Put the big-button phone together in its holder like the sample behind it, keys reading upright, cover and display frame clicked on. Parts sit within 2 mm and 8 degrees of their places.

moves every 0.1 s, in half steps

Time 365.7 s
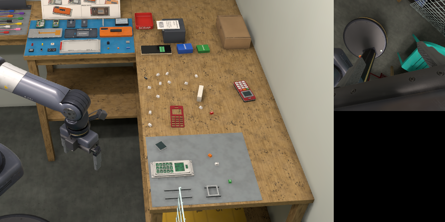C544 R447779484500600499585499447110e370695508

hold
B502501497
B508502490
B517505479
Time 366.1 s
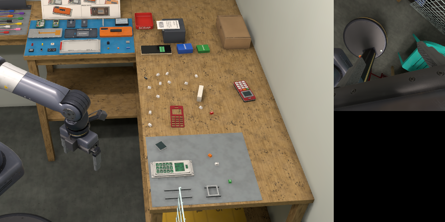C544 R448779484500600500583499445110e371695509

B526507468
B534509459
B540510451
B547512443
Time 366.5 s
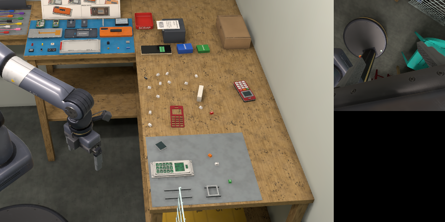C544 R450779485500600500575499434110e376695519

R501500502 B553513435
B557513430
B561514424
B563515421
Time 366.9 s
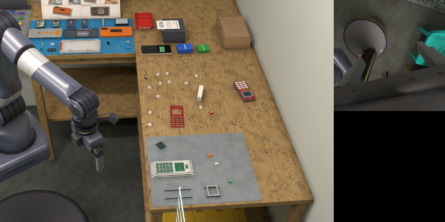C544 R453779486500600499559500420110e388695535

B564515421
B564514421
B563514423
B561514425
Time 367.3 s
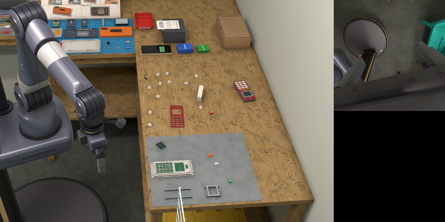C544 R458779487500600499539499408110e405695549

B558514429
B554513434
B547512441
B541510448
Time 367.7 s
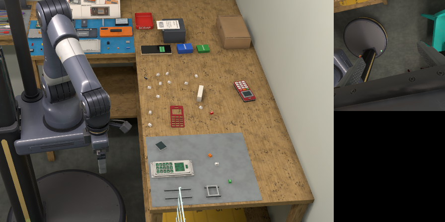C544 R461779487500600499520499402110e423695558

B534509458
B527507467
B518505477
B509503488
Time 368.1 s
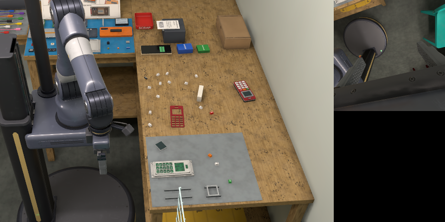C544 R463779486500600499511499401110e432695561

hold
hold
hold
hold
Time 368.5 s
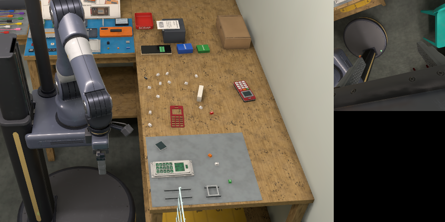C544 R462779486500600499511500401110e432695561

R511508510500504500496
R525520521502512499482
R544538539502522499500
R564554552500532500478
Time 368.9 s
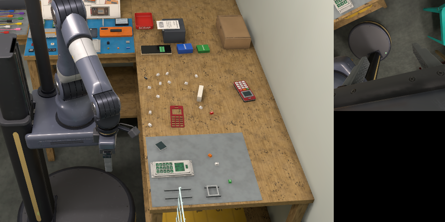C544 R469785492500600500499500400088e434695562

R575562562500536500500
R577564566500536500487
R577566566500538500500
R579566565500538500500
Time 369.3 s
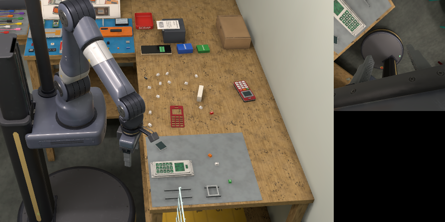C544 R487800506499600500471499404071e440696562

R579566565500538500500
R578566563502538499500
R578566563501538497500
R579566565499538498500
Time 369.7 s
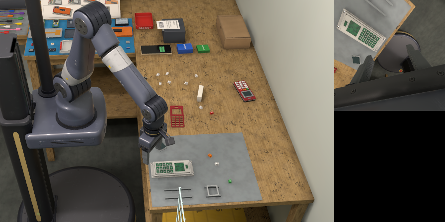C544 R504814520500600500446500416071e451700559

R576564564500538500500
R575564562502538499500
R565554554502532499500
R552542542499526498500
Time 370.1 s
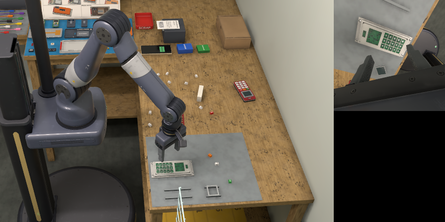C544 R519827532499600500426499433071e466706559

R535530528499518498500
R521516517502510499500
R510506507
hold
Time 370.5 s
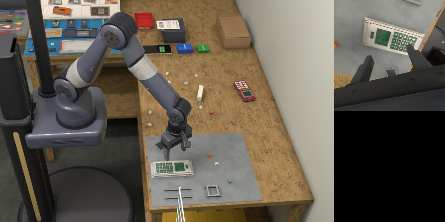C544 R523831536500600500422500438071e472709559

R498500501499500498500
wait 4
R497498499
hold
hold
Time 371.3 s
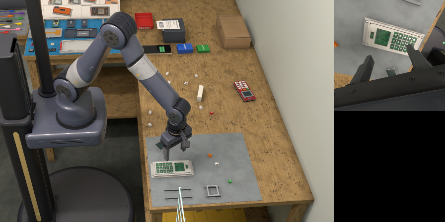C544 R523831536500600500422500438071e472709559

hold
R506500513500502500495
R516504530500504500482
R532510560500508500500
R543516584500510500482
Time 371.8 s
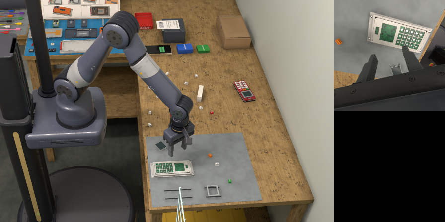C544 R527832542500600500420500441053e474710562

R552518597500512500500
R553518601500512500486
R554518603500514500500
R554518603502514499500
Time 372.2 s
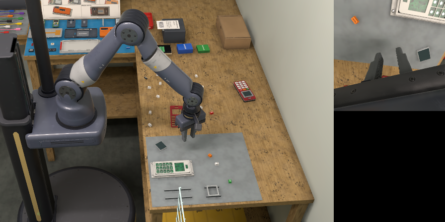C544 R539836564500600499414499448030e483714573

R553512601502512499500
R553506601502512499500
R553500601500512500500
R553500601500514500500
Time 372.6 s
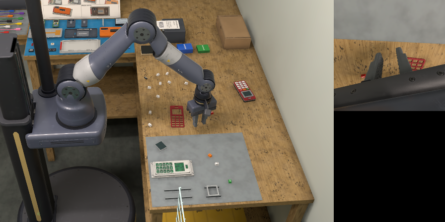C544 R551838587499600500410499457030e490721584

R553504601502514499500
R552512597502512499500
R545524587501510497500
R536534567499508498500
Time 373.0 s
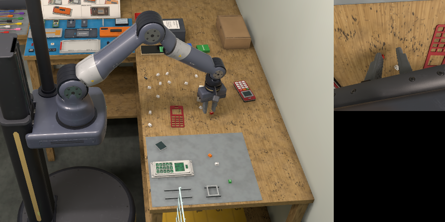C544 R562841608500600500406500466030e496730595

R523530545500506500500
R514520525502504499500
R505506511
hold
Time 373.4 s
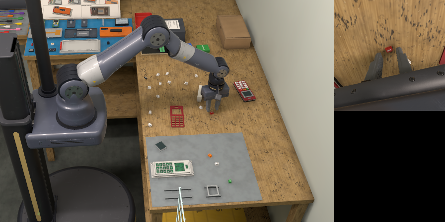C544 R566846615500600500405500469030e500736599

R499498498
hold
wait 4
R499498498
hold
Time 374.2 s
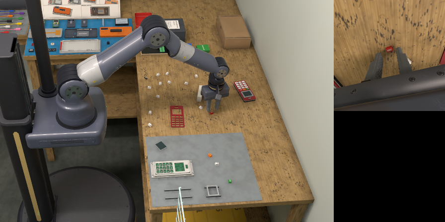C544 R566846615500600500405500469030e500736599

hold
R498508496500486500490
R499518494500474500500
R499520494500480500500
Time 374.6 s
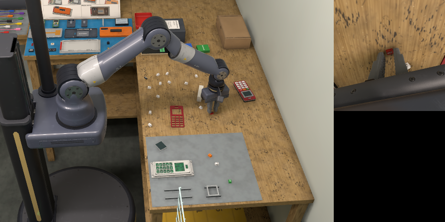C544 R566848614500600500409500458020e501737599

R498514496
R497506499
R497502499500500500490
hold
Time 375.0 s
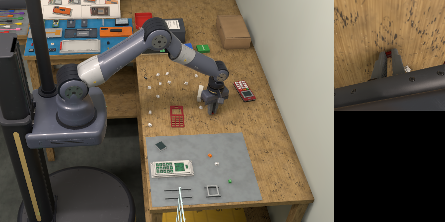C544 R566850614500600500410500457013e501739599

hold
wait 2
R500492500
R498484496500502500500
R491468485500510500500
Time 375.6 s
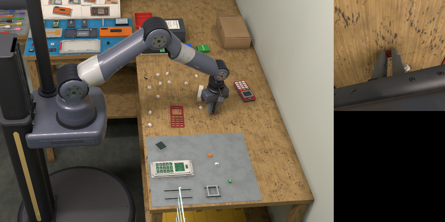C544 R566848614500600500409500458013e501738599

R480454467500522500500
R465448435500540500500
R450452406500558500500
R442466393500568500500
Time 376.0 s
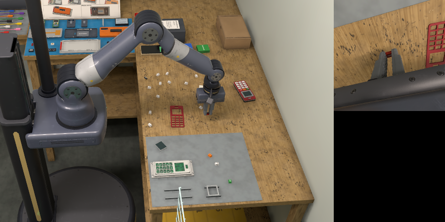C544 R558838598500600500400500491013e494726591

R441484391500570500500
R443496390500570500500
R441498386498572501500
R439498387498572501500
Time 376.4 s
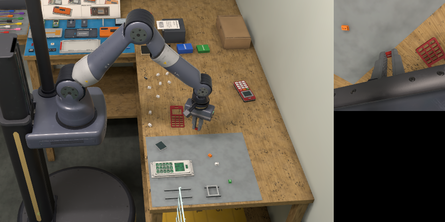C544 R545837574500600500410500543013e487718579

R441498391498570501500
R440500389500572500500
R442504388500570500500
R442508388498570501500
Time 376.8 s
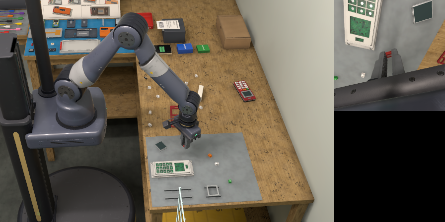C544 R532838550501600501445500583013e481714566

R442514393498568501500
R450520406498560501500
R460524428498548501500
R473520451498532501500
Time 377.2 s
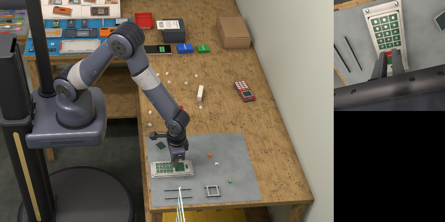C544 R522842531500600500484500599013e478715555

R484514470500518500500
R493506485500508500500
R498502496
hold
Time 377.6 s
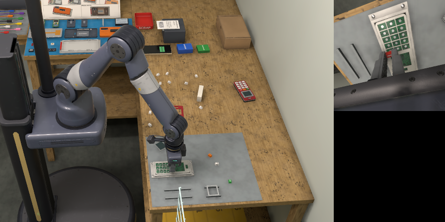C544 R521844528500600500489500599013e478716552

hold
R498498501
hold
R498502501
R499508503
R497510503
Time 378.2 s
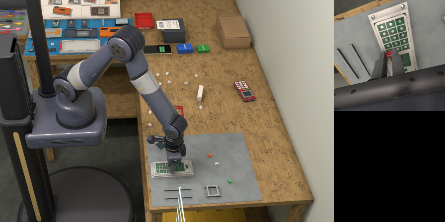C544 R521844529500600500489500599013e478716552

R498510501
R498508501
hold
R498502501500500500505
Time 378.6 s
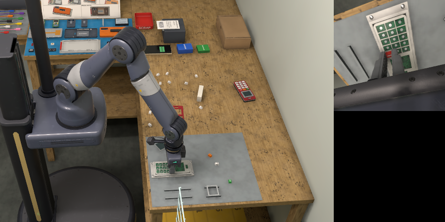C544 R521846529500600500489500599013e479717552

hold
hold
hold
R500494500
R500486500
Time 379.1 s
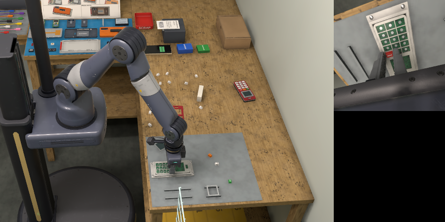C544 R521846529500600500489500599018e479717552

R508476498500500500503
R522464496
R553462491500502500507
R588476486
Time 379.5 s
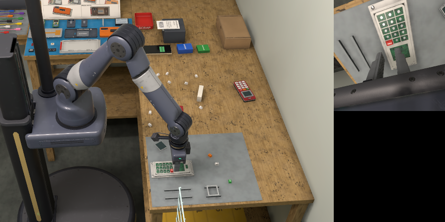C544 R527839528500600500490500599028e478716553

R611490484500502500500
R623498481500502500503
R625506480500504500500
R625514480
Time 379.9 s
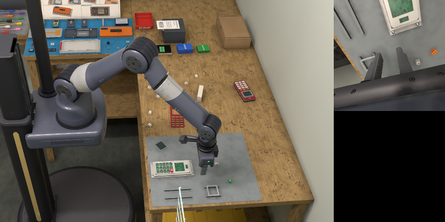C544 R552839524499600500492500600031e491729551

R615520482499504498500
R594526485
R569526488
R545518492
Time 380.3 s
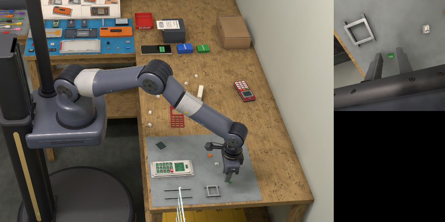C544 R573844520499600500494500600031e503749550

R522508496
R508502498
hold
hold
